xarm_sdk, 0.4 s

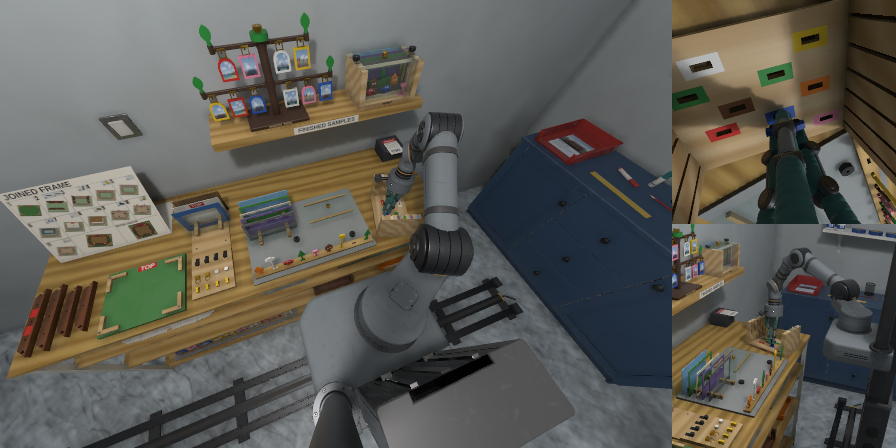R 485 -269 47, -9 20 -98, -97 -24 4, 11. Camera 5 146 863, 51 -18 -84, -34 -94 0
arm.set_servo_cartesian([484.7, -268.6, 46.7, 177.5, 12.3, -76.5])
arm.set_gripper_position(76)

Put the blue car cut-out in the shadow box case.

arm.set_servo_cartesian([486.4, -272.7, 44.7, 177.4, 12.2, -76.6])
arm.set_gripper_position(0)
